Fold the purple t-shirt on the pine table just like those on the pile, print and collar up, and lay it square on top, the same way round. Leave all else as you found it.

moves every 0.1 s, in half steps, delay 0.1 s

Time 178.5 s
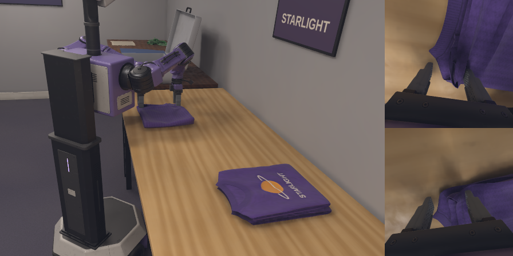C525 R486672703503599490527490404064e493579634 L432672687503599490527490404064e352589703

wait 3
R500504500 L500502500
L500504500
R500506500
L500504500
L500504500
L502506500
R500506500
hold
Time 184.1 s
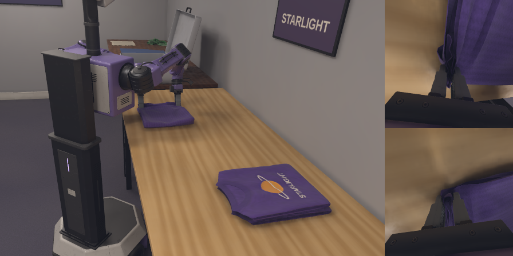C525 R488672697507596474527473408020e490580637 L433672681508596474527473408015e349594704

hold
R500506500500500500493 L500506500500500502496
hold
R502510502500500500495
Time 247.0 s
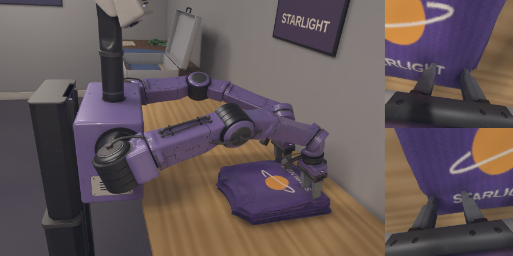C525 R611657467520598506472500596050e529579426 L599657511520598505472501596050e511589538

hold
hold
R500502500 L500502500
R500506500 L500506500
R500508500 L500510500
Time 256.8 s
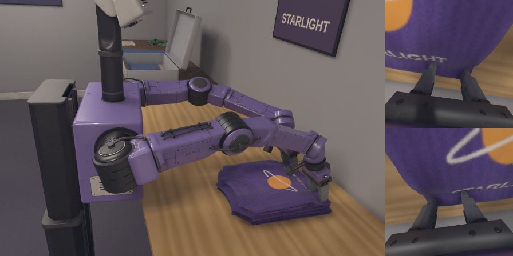C525 R620661469535593509472501596050e530586428 L609660514535593509472501596050e512594536

hold
L502502500
hold
hold
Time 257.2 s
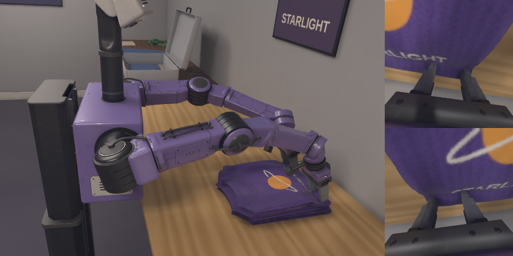C525 R620661469535593509472501596050e530586428 L609660514534593509472501596050e512594536

hold
hold
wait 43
R498486500 L498490498
R496468498 L498476498
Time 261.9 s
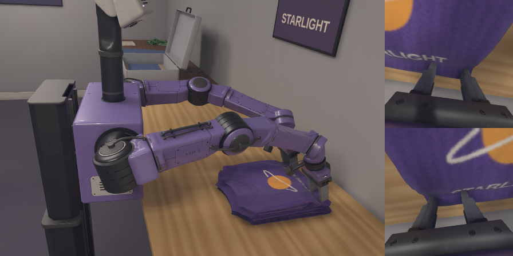C525 R620661469535593509472501596050e530586428 L609660514535593509472501596050e512594536

R494454499 L494464499
R490452497 L492458499
R487456495 L488456497
R487462495 L487458495
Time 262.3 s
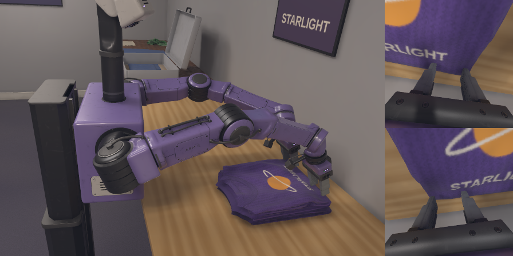C525 R619653469535593509473501596050e529580427 L608654513534593509472501596050e511590538

R492476497 L490472497
R496488500 L496486498
hold
hold
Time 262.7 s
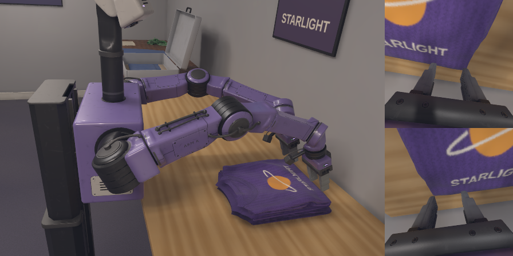C525 R618649469535593509473501596050e527574426 L606649513535593509472501596050e510586540

hold
R493488495502496500540 L490480497500498498540
R488476487502492502540 L479462494500498500540
R485468476500486504536 L469446492500498500540
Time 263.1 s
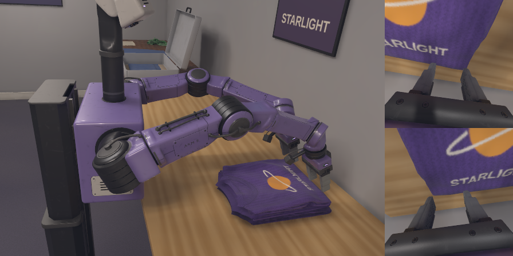C525 R618649468534593509471501596073e527574426 L606648513535593509472501596068e510586540

R484468468501482506500 L460444489498500502511
R485472457499476506500 L454444487498500502500
R486474451501470508500 L448446486498500504500
R484476446501466508500 L444444484499498506500
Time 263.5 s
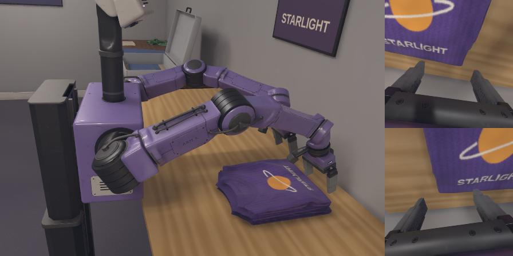C525 R615643463530594513460500592094e527567420 L599638511534594509472501596094e507578545

R483476444503462508500 L440444483499498506500
R483478442503460508500 L437442481497498506500
R483480440505458507500 L435444479
R483484442505458507500 L435446481497498506500
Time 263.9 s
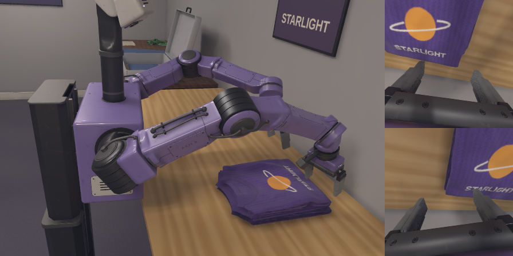C525 R612639453522595521440496580094e527563408 L588628508531595508471502596094e502571550

R483488444507458505500 L435448481499498506500
R486492449507460505500 L437452481499498506500
R486494453506464503500 L442454483499500506500
R485498459506466503500 L446456482499500506500
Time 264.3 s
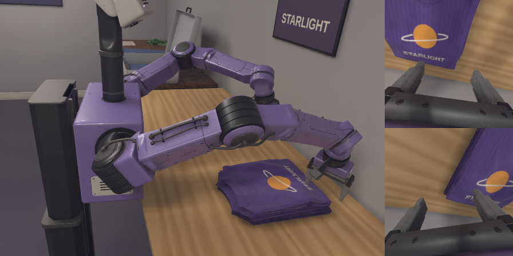C525 R609637443512595529422491562094e527564396 L577619505529596507470502595094e497564553

R486500463508468501500 L450456482
R486502467510468499500 L449458480498498504500
R486504467510470499500 L451460480
R486506469510470499500 L451460478498498504500
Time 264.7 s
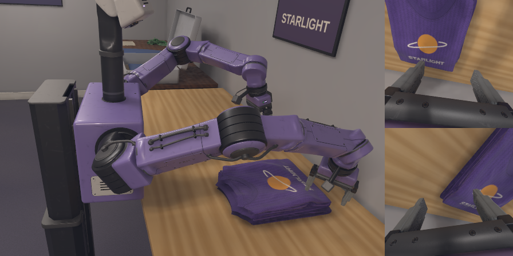C525 R607637436506593536411488545094e527566388 L568612501526596507469502595094e493559555

R486508469510470499500 L453460477
R487508471510468497500 L453464475498498504500
R487510471512468497500 L455464475
R487512471512470497500 L455464473
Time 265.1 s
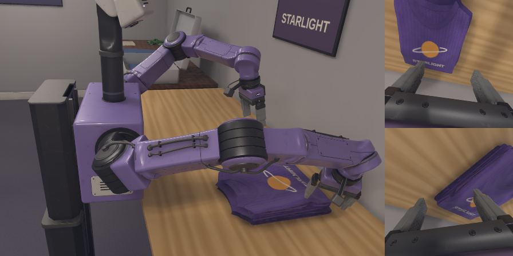C525 R605638431500591542404488526094e527569382 L560605497525597506468502595094e489555555

R487514471514470496500 L456464471498500502500
R487514473513470494500 L456466469498498504500
R487518475513470494500 L456466469
R489520477513472494500 L456468469
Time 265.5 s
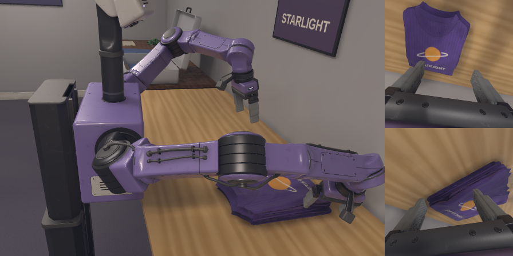C525 R602640427494588548401489509094e527574376 L553600493524597506468502595094e486551554

R489524477515472492500 L458468467500500502500
R488524479515472492500 L458470467
R488526479517472492500 L458470465498498504500
R488528481517472492500 L458474467
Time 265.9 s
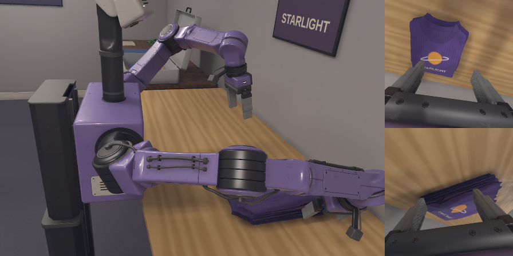C525 R600644422488583555401494489094e527579372 L544593486522597506467502594094e484548552

R490530483515474490500 L462476468
R493522491511484493500 L473484477
hold
hold
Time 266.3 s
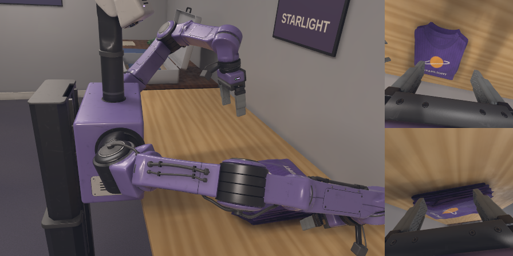C525 R599649420485579560403500475094e528584370 L538589481521598506466502594094e483545549

hold
R500500500
R498496500498500500500
R494476499492498499500
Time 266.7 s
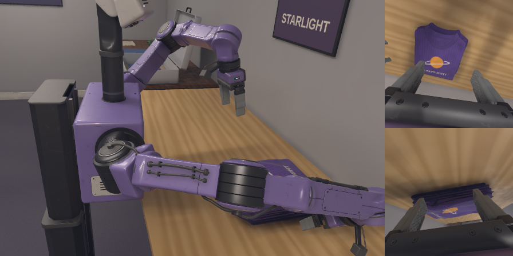C525 R598649420485578560403500475094e527584370 L538589481521598505466502594094e483545549

R490452501486498498500
R486432504479500496500
R485428506479500494500
R485428506479500494500e479450496
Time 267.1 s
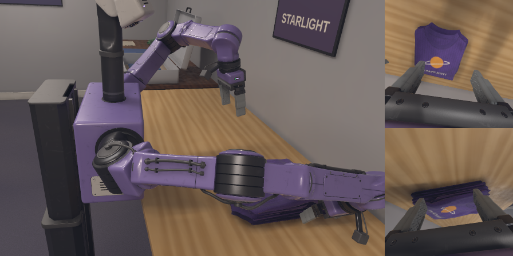C525 R597641420486584553403500475094e526579369 L538589481521598505466502594094e483545549

R484430504481500494500
R484428504481500496500
R482428504481500496500
R480426504481500496500
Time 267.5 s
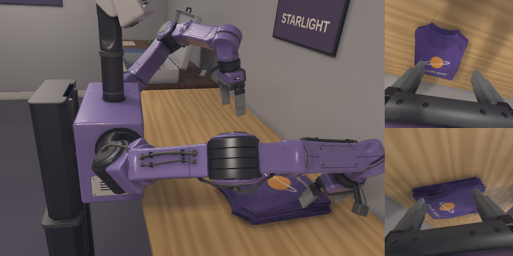C525 R594629420489590543403500475094e522570369 L538589481521598505466502594094e483545549

R481426506481500496500
R480426504481500496500
R481426506483500496500
R481424506483500494500
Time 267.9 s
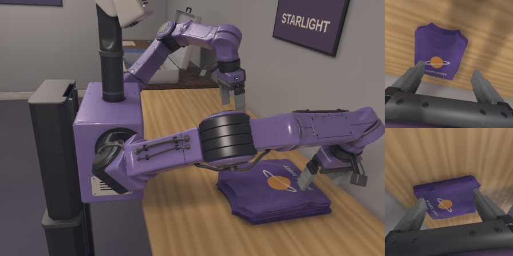C525 R591615421491594532403500475094e518561371 L538589481521598505466502594094e483545549

R479424507483500494500
R477424507483500494500
R477424507483502496500
R477424507483502496500
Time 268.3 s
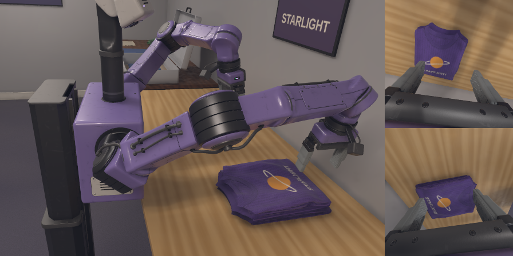C525 R587602422495597523403501475094e514554374 L538589481521598505466502594094e483545549

R477422507483502496500
R475422509485502494500
R475420509485502494500
R475422509485502494500e479472527
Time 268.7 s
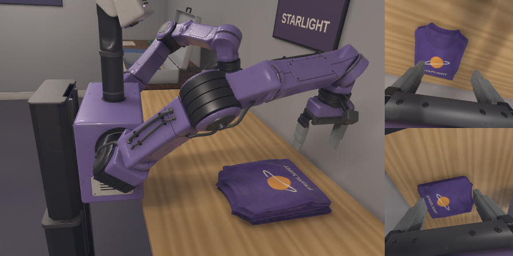C525 R583590424498599514403501476094e510547379 L538589481521598505466502594094e483545549

R477426507487502495500
R483448506492502497500
hold
hold
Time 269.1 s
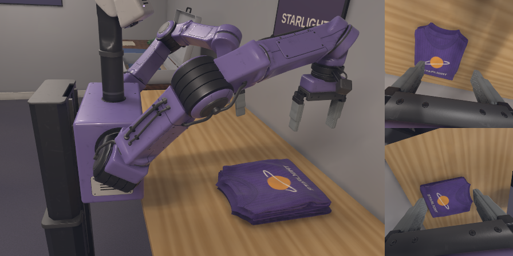C525 R579577425502600506403503478094e506542383 L538589481521598505466502594094e483545549

hold
hold
hold
hold
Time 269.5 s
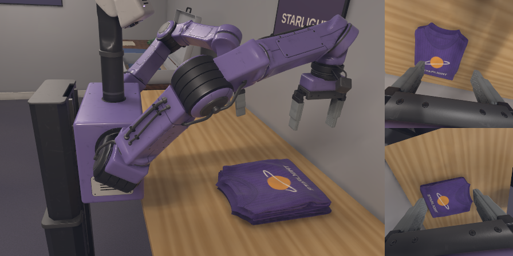C525 R579576425502600506403503478094e506542384 L538589481521598505466502594094e483545549

hold
hold
hold
hold
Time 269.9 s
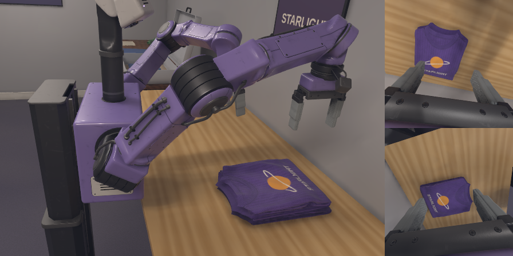C525 R579576425502600506403503478094e506542384 L538589481521598505466502594094e483545549

hold
hold
hold
hold
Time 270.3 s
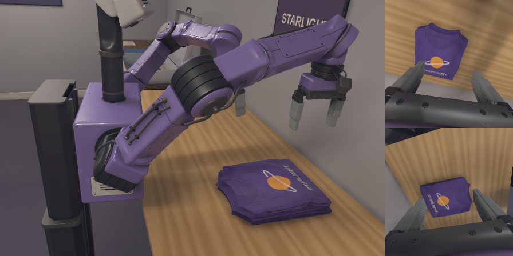C525 R579577425502600506403503478094e506542384 L538589481521598505466502594094e483545549

done
